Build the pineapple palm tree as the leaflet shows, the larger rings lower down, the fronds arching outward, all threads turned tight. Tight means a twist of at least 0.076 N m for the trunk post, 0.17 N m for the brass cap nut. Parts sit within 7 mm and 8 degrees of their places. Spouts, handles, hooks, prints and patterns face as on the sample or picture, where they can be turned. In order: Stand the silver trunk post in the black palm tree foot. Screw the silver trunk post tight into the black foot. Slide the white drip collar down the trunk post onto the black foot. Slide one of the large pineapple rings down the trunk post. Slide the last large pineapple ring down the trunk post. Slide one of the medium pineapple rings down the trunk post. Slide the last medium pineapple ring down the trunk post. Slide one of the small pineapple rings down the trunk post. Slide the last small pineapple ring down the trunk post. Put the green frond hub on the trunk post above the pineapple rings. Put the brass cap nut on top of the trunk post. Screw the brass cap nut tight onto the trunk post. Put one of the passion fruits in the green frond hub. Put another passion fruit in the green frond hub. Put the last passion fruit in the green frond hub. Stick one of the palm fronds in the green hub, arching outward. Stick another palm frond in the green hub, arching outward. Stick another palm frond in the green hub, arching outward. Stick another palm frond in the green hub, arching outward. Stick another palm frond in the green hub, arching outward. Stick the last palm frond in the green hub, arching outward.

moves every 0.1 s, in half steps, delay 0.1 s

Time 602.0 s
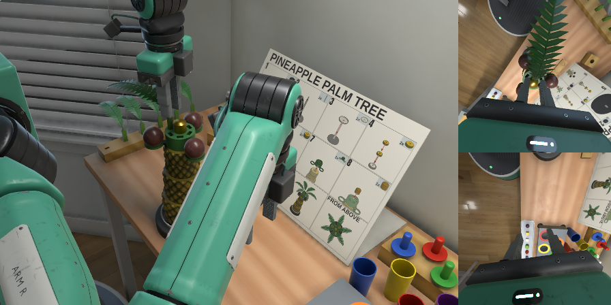C538 R512629362500600500563500578051e473610286 L475613420500600500541500591021e411540488

L508454521500502500500e493494502
L510478540500504500500e494500516
L507504565500506500500e493508542
L500524585498508499500e490514563
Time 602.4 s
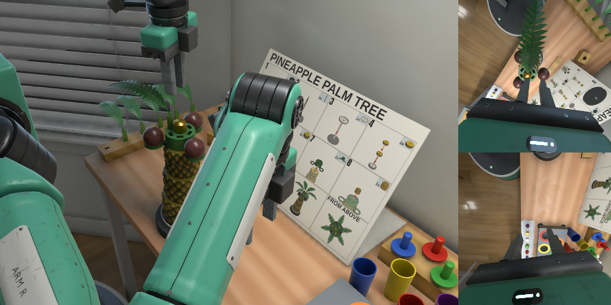C538 R512629362500600500563500578051e473610286 L477605426500600500543500590021e409538489

L487540590498512499500e485518572
L476548585500514497500
L468554579501514498500
L464556575501514498500e475522568
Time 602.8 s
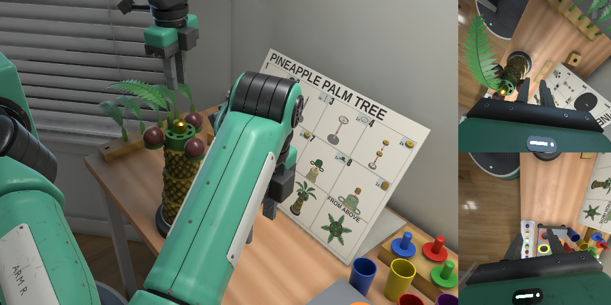C538 R512629362500600499563500578051e473610286 L475615445501600499551500586021e405541505

L461558572500516497500e470522567
L458560569498516499500e469526566
L453562568498516499500e469528563
L450562566498516499500e467530562
